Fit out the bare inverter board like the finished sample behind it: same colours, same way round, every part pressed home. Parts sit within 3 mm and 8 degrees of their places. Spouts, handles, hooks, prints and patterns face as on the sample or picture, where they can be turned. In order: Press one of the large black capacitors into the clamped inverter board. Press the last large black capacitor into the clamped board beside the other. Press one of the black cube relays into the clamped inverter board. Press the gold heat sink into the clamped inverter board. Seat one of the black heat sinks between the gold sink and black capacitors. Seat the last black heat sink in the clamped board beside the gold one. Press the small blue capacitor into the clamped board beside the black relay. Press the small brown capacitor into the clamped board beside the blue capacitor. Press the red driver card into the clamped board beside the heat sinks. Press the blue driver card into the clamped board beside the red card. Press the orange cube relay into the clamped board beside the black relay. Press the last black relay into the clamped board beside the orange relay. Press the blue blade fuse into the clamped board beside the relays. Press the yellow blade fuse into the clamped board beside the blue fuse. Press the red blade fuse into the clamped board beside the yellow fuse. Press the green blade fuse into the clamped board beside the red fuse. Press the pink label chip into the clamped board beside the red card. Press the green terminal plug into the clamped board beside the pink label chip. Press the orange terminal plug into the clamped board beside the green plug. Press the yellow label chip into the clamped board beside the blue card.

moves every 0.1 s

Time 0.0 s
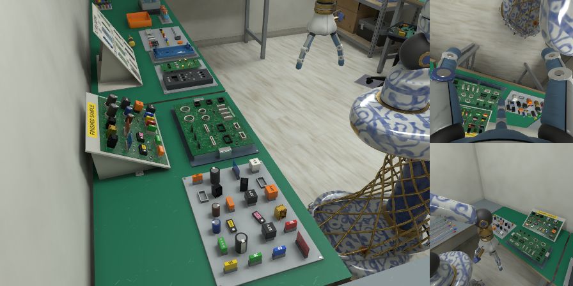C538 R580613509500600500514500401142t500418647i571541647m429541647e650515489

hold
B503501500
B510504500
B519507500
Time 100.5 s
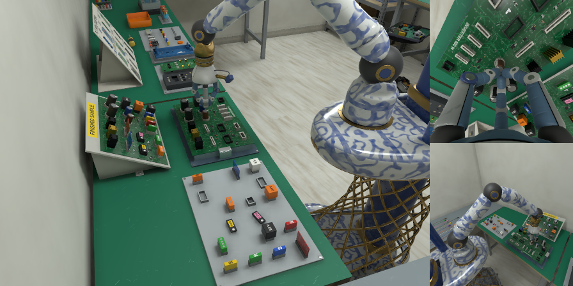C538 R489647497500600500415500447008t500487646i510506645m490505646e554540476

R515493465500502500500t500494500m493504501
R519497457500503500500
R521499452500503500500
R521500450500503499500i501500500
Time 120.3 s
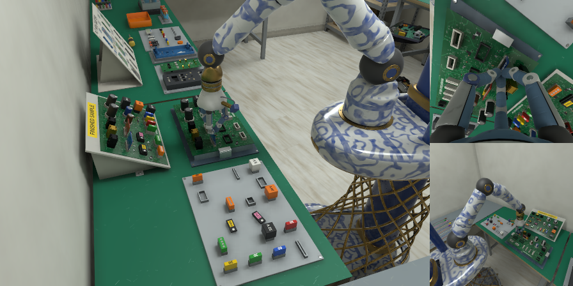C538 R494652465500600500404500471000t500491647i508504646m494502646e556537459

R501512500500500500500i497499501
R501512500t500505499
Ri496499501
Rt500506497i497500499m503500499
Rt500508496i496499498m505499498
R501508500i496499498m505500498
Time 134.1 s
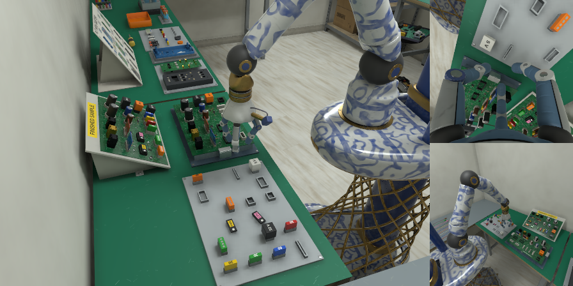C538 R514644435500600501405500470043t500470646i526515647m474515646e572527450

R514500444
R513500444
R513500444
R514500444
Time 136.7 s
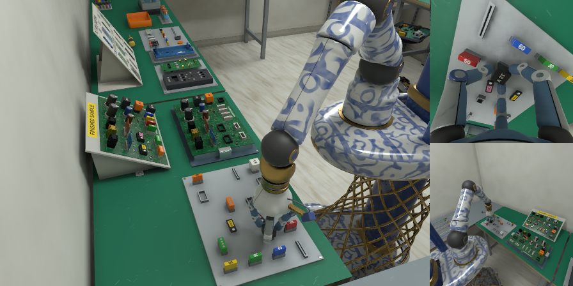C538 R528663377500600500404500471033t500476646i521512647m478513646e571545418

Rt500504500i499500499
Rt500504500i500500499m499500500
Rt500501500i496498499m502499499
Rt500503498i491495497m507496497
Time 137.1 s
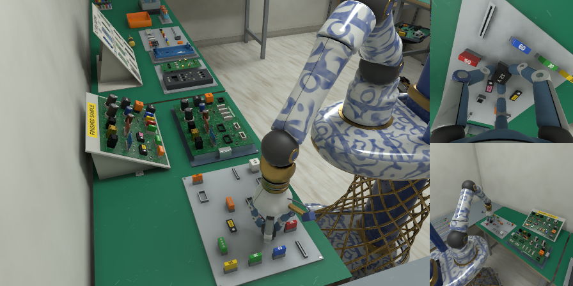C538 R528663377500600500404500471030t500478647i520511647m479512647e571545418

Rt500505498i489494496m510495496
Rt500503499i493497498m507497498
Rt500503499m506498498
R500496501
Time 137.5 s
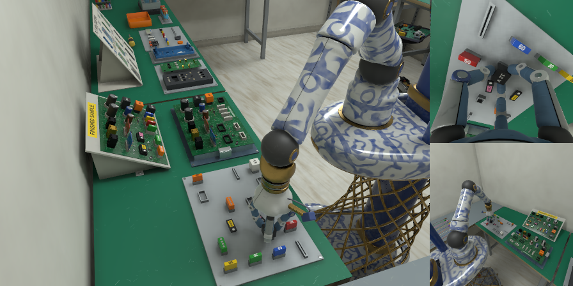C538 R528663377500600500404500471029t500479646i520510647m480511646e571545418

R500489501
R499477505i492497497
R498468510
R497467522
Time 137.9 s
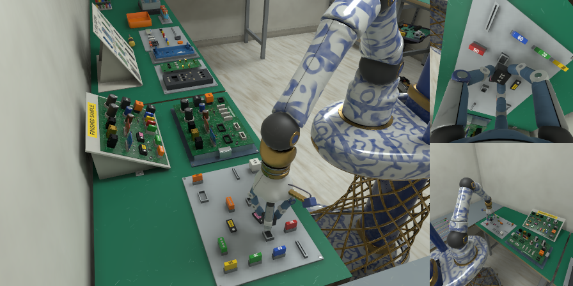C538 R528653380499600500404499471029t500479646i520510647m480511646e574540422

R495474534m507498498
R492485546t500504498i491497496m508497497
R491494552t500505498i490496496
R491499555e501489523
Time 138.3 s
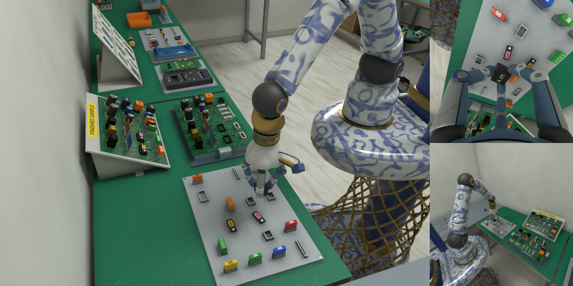C538 R525647400500600499404499471028t500479646i519510647m479512646e575532433

R491500556
R491500557
R490499557
R491499556501500500500
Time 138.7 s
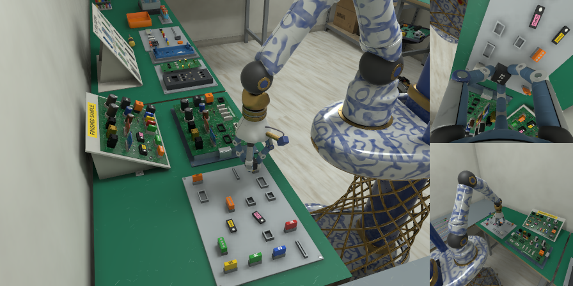C538 R520647424500600499404499471028t500479646i519510647m479512646e575528443

R491500556
R490500557
R491500557
R491500556
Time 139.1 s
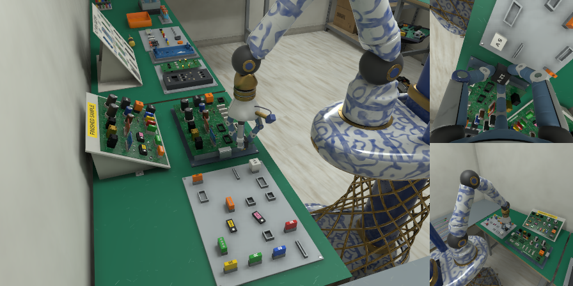C538 R516647447500600499404500471028t500479646i519510647m479512646e573527453

R491500556
R491500557
R491500557
R491499556i490497496m509497496
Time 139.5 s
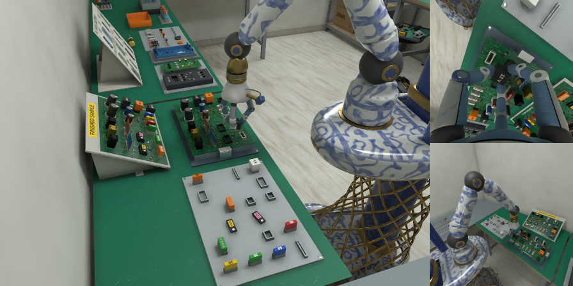C538 R512648471500600499404500470028t500479646i519510647m479512646e569527463

R491499556501500501500
R491500556
R491500556
R491500556
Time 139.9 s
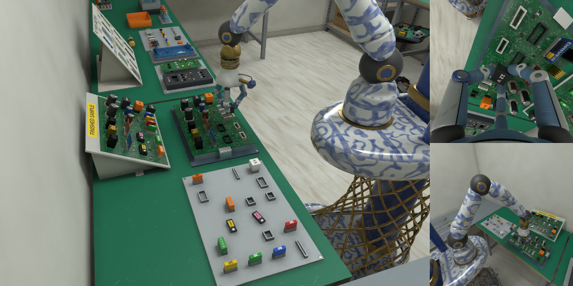C538 R508647495499600499404499470028t500479646i519511647m480512646e565530473

R491500557
R491500557
R491500555e488515523
R492502550
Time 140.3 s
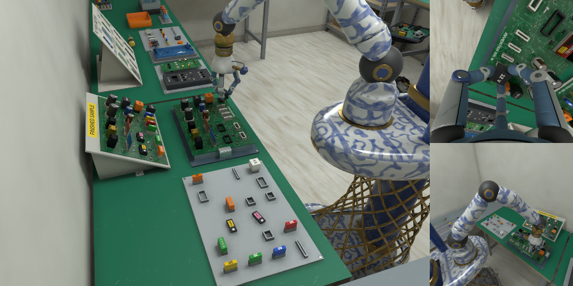C538 R504647519499600499404499470028t500479646i519511647m480512646e560536483

R493505543
R495510532
R497513520
R499511509
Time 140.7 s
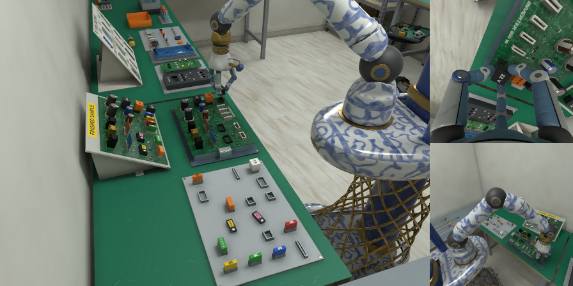C538 R502652531500600500404499470028t500479646i519511647m479512646e556543491

R500506503m509498497
hold
hold
hold
R500502499
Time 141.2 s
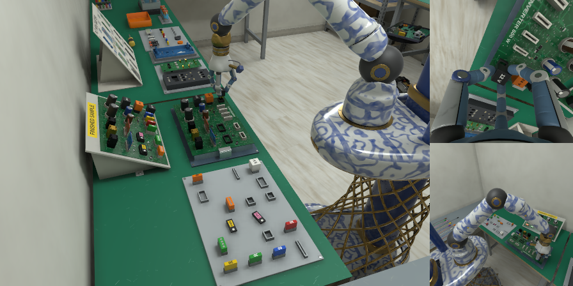C538 R502653531499600500404499470028t500479646i519511647m480512646e555543492

R499504498500500499500
R499507499
R500508500
R501505500
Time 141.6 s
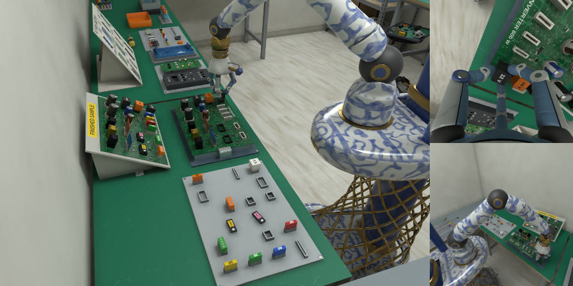C538 R501656530500600500404500470028t500479646i519511647m480512646e554545492

hold
R500500500
hold
R500500500t500502499i493497497m507498498
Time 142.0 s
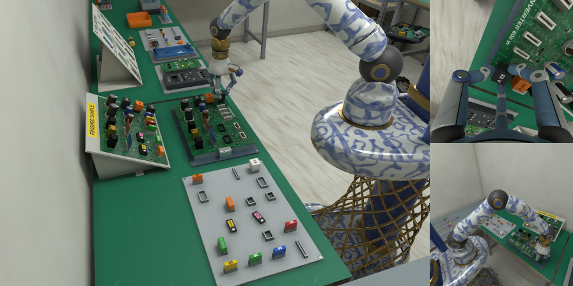C538 R502656530500600500404500470028t500479646i519511647m480512646e554545492

R500501500t500501499i497499499m502499499
R500502500t500499500i501500500m499500500
Rt500499500i501501500m499501500
R500501500t500498500i501501500m499501500
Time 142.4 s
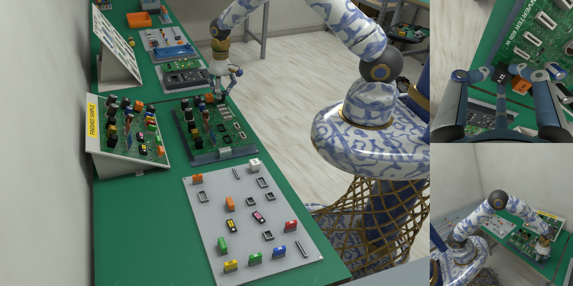C538 R502657531500600500404500470031t500478646i521511647m478512646e554545492

Rt500497500i502502500m498502500
R500499500t500496500i503502500m497502500
R500493500
R500486500t500499501i501501500m501500500
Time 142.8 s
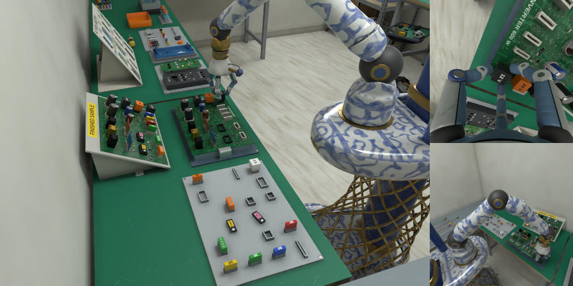C538 R502656531500600500404500470038t500474646i523513647m476514646e554545492

R501484500m502499500
R502487500t500501500i496498499
Rt500505500i495497499m504497500
R500499501t500505500i495497500
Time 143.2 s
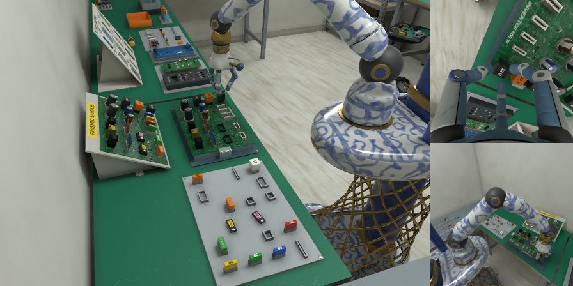C538 R502651530500600500404500470033t500476646i521512647m478513646e556542491

Rt500505500i496498500m504498500
Rt500505500i496498500m504498500
Rt500505500i495497500m504498500
R500501500t500505500m504497500
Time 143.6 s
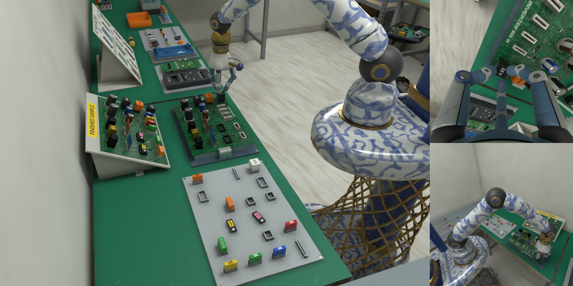C538 R502651531500600500404500470022t500482647i516509647m483510647e556543491

Rt500505500i496497500m504497500
Rt500505500i495497500m504497500
Rt500505500i495497500m504498500
Rt500505500i495497500m505498500
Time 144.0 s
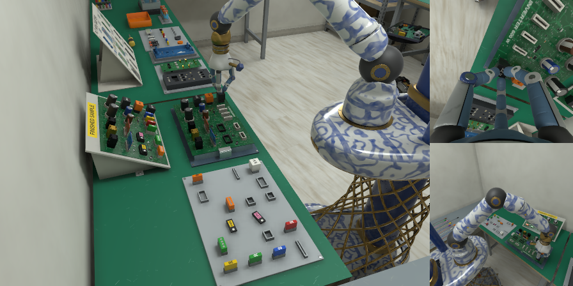C538 R502651531500600500404500470010t500489647i511506647m487507647e556543491

R500501500t500505500i495497500m505498500
Rt500505500i495497500m505497500
R500504499t500504500i495498500m505497500
R500508499i496498499m505497500
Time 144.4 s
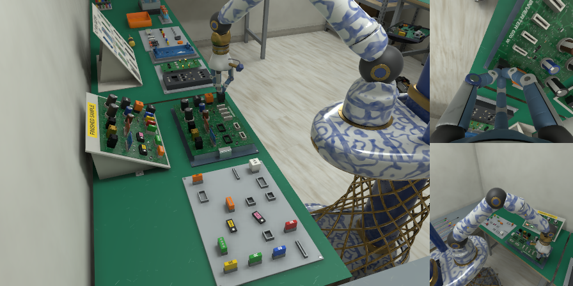C538 R502652531500600500404500470000t500493647i506504648m492505647e556543491

R501511500t500504498i495497498m504498498
R501515500t500508496i491495495m508495495
Rt500511494i487492492m512493492
R500514500i486492492
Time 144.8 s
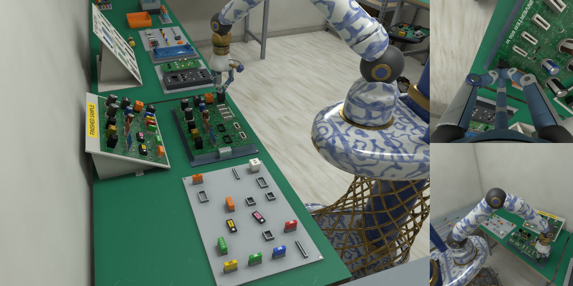C538 R502652530499600500405499470000t500494647i506504647m493504647e555543492

hold
Rt500510495
hold
R500509501
R500503500
R500491499500501500500t500504497i493496495m506497495
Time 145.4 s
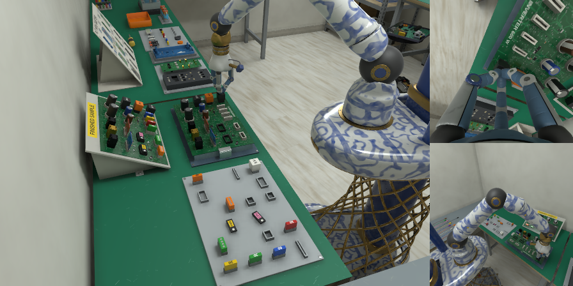C538 R502652530500600500404500471000t500494647i505504647m493504647e556543492

R501479495500502500500t500492500i505502499m495503499
R503477485500504500500t500485500i513507499m488507500
R505485474500507500500t500485500i513507500m488507501
R506494462500510500500
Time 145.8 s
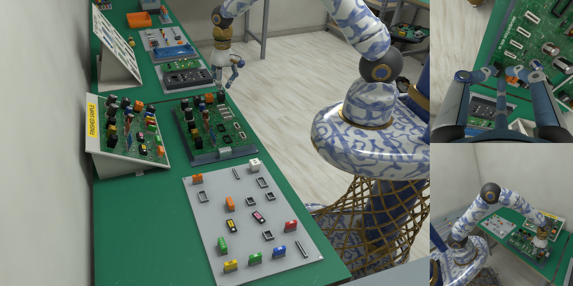C538 R504644523500600500402500478023t500479646i516509646m483510646e559538487

R508498453500513500500
R509499448500514499500
R509499446500514499500
R509500445499514500500
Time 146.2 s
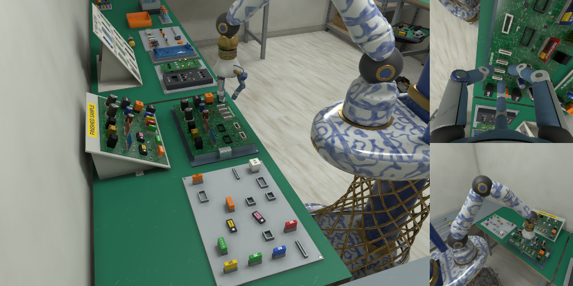C538 R507644500500600501400500498029t500477646i519511646m481511647e564531475

R509500445499515500500
R509500446499515500500
R509500445500515499500
R510500445500515499500
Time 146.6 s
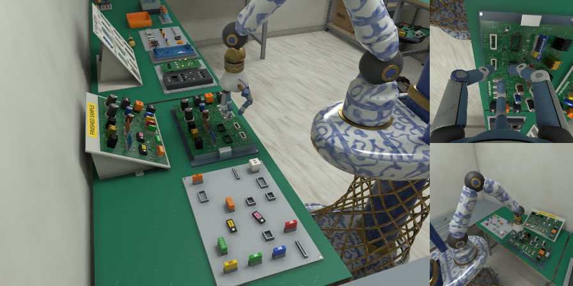C538 R512644477500600501402500521029t500477646i519511646m481511647e569527464

R510499446499514500500
R509500446499514500500
R509500446499515500500
R509500445499515500500
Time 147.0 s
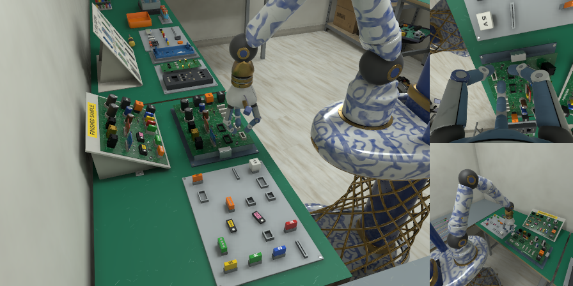C538 R516644454499600500409499541029t500477646i519511646m481511647e574526454

R510500446499515500500
R510500446499515499500
R509500445499515499500
R509500445500515500500
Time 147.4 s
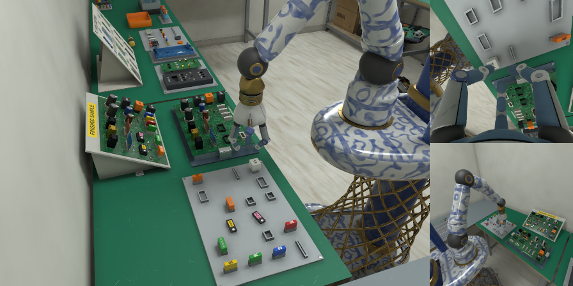C538 R520644431500600500420500560029t500477646i519511646m481511647e578526445

R509500446500514500500
R510500446499514500500e508506473
R510500446499515500500
R509499445499515500500
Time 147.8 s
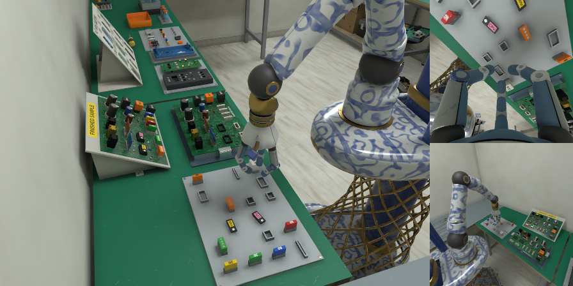C538 R525644408500600501434500576029t500477646i519511646m481511647e581529433

R509500446499515500500
R509501446499515500500
R510502446499514500500
R510506446499514500500
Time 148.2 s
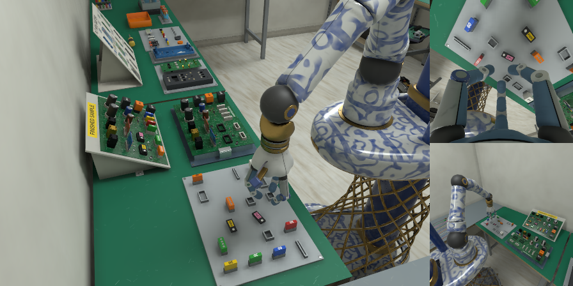C538 R529645385500600500452500588029t500477646i519511646m481511647e584534422

R509511448499514500500
R508517453500513500500
R507521461500511501500
R505521473499507501500
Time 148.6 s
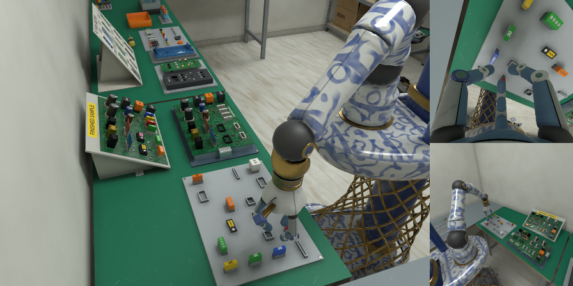C538 R533652367500600501468499595029t500477646i519511646m481511647e585544409

R503517485499504500500
R501511494499502500500
R500506498
hold
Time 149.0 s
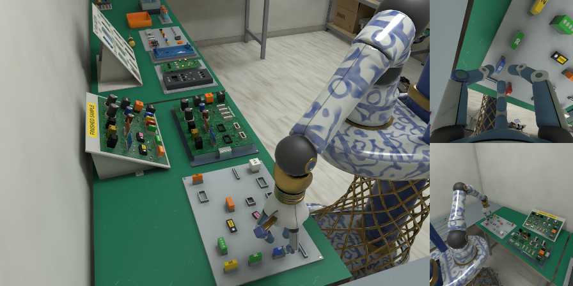C538 R533657364500600500471500596029t500477646i519511646m481511647e585548406

hold
hold
hold
R500504500
R500509500
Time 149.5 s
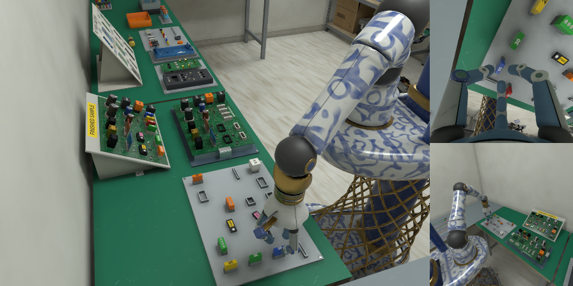C538 R533658364500600500471500596029t500477646i519511646m481511647e584548406

R500513500
R500514500t500502500i498499500m503498500
R500512500t500504500i496498500m504497500
R500508501t500504500m505497500
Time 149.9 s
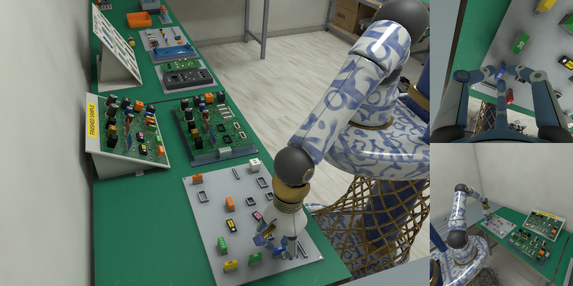C538 R533663364500600500471500596023t500480646i517510646m483510647e583551404

R499504501t500504500i496498500m505497500
R500501500t500504500i496498500m505497500
Rt500504500i496498500m505497500
Rt500504500i496498500m505497500
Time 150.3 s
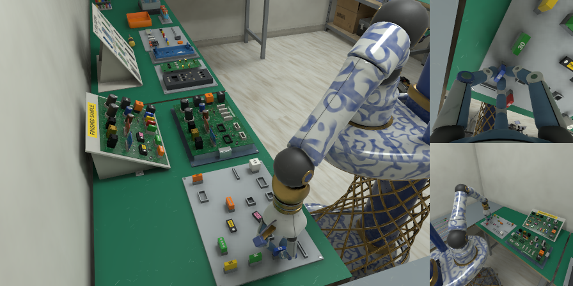C538 R533664364500600500471500596014t500484647i513508647m488507647e583551404

Rt500499500i496497500m501499499
Rt500499500i495497500
Ri495497500m500500499
Ri495497500
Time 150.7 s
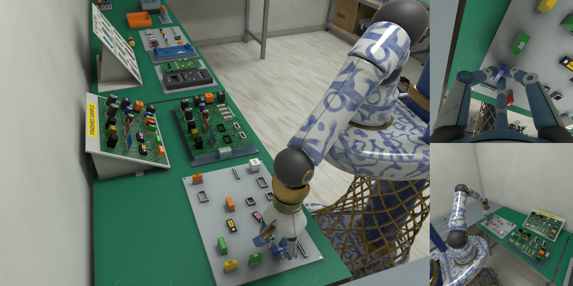C538 R533664364500600500471500596012t500483647i509506648m489507647e583551404

Ri494496499
Rt500505498i493495496m505497497
Rt500513494i484490489m515491491
R500500500t500521489i477485480m523487483
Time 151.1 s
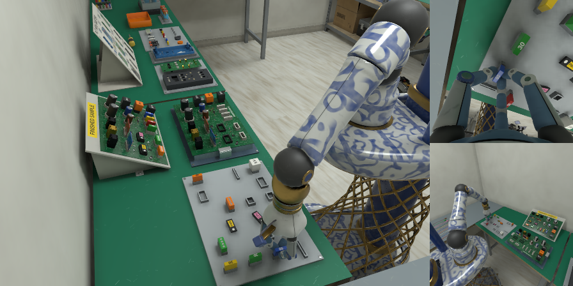C538 R533664364500600500471500596005t500484646i505505646m493505644e583551404

Rt500521488i476485479m522487483
R500496500t500521488
R500490501i477484480m521487484
R499479503t500520489
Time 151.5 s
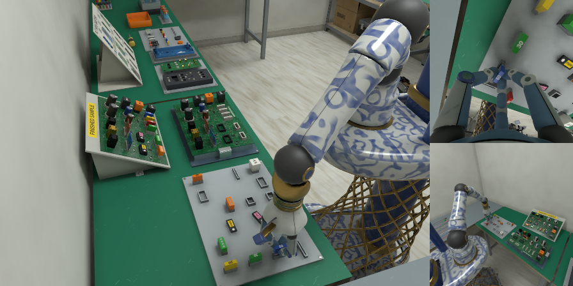C538 R533661364500600500471500596003t500485646i504505646m494505644e583550404

R498469508
R497468518
R495473529
R492484540
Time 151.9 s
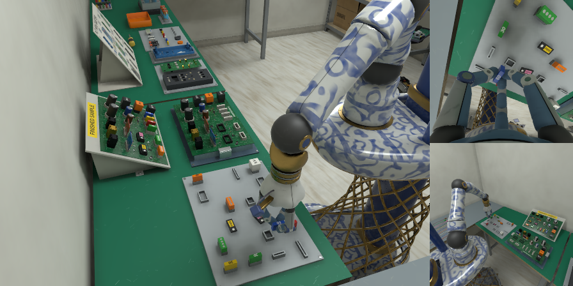C538 R531649373500600499471500596003t500485646i504505646m494505644e585542411

R490493548
R490498552
R490499554
R490499554500500500500
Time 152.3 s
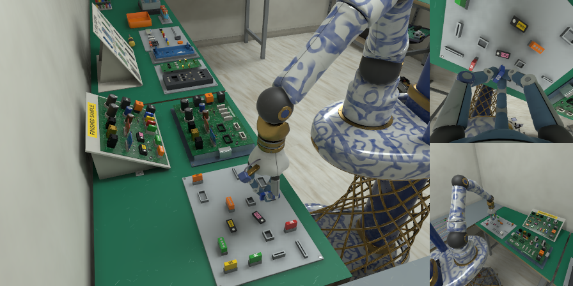C538 R527648395500600499471501596003t500485646i504505646m494505644e583534422

R490500554
R490500554
R489500554
R490499553500500499500
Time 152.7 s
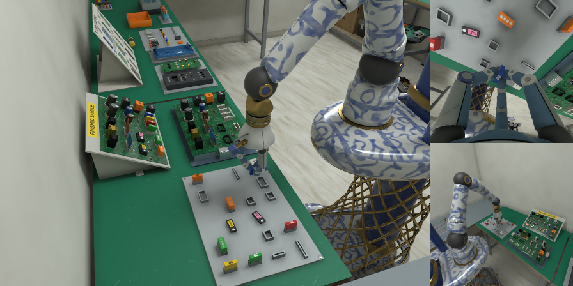C538 R522648418500600499471501596003t500485646i504505646m494505644e579530432

R490499553
R490500554
R489500554
R490500554
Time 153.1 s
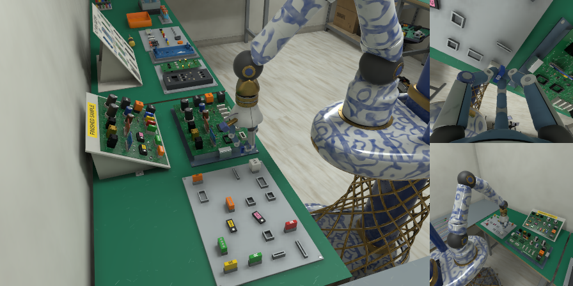C538 R517648440501600498471502596003t500485646i504505646m494505644e575528441

R490500554500500500500
R490500554
R490500554
R490500554
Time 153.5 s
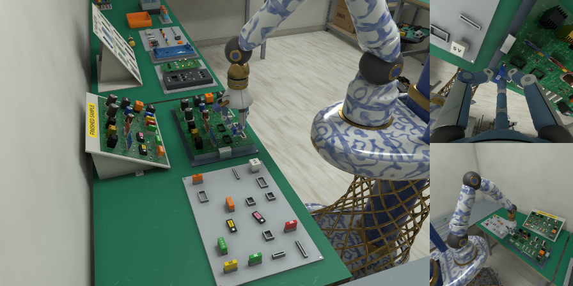C538 R513648463501600497471503596003t500485646i504505646m494505644e570529451

R490500554500500500500
R490500554
R490500553
R490500553
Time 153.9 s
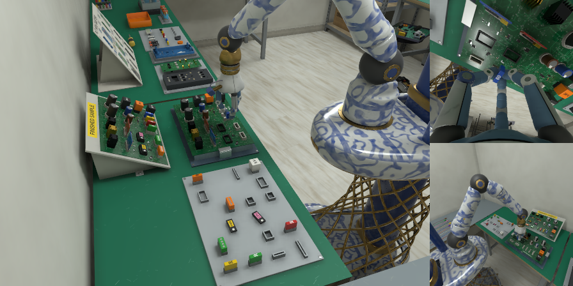C538 R508648486501600497471503596003t500485646i504505646m494505644e563532460

R490500553500500500500e484512521
R490500554
R490500553
R491503547
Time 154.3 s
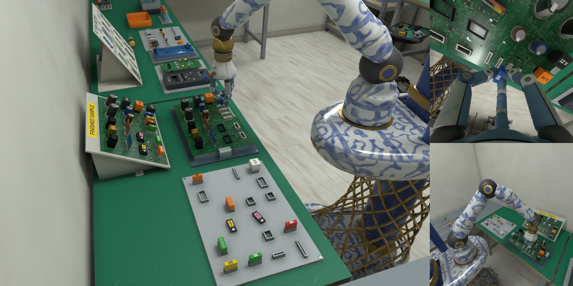C538 R504648508501600496471504596003t500485646i504505646m494505644e556537470

R493506540
R495510528
R497512517
R499510507
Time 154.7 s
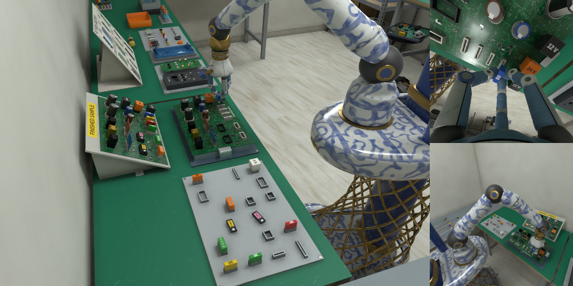C538 R502653519501600497471504596003t500485646i504505646m494505644e551543477

R499506502
hold
hold
hold
R499501500501499499500
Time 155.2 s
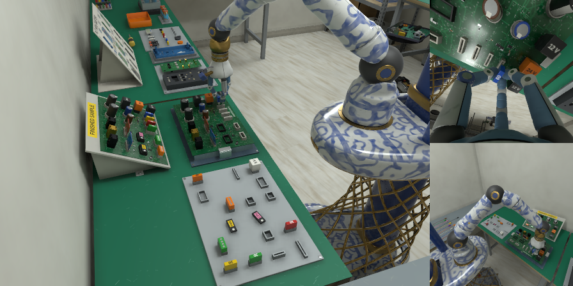C538 R501654519501600497471503596003t500485646i504505646m494505644e551544478

R499503500501498498500
R499506500
R500508500
R500506500
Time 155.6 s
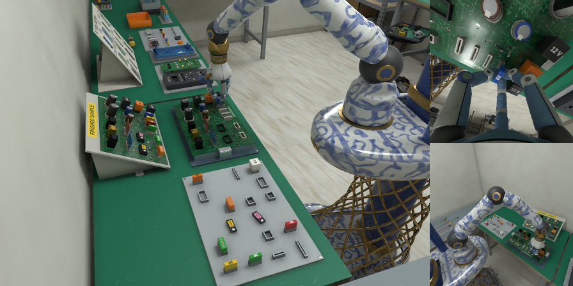C538 R501656519503600498469503595003t500485646i504505646m494505644e549546478

Ri478484481
hold
hold
hold
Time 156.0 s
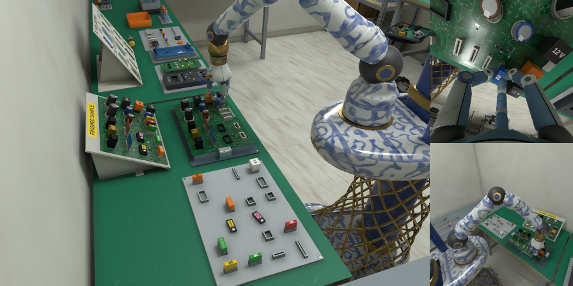C538 R501657519503600498469503595003t500485646i505505646m494505644e549546478

hold
R500503500t500529481i469479468m530482472
R500507500t500532477i465477461m533480466
R500509500t500533477i465476460m534479465
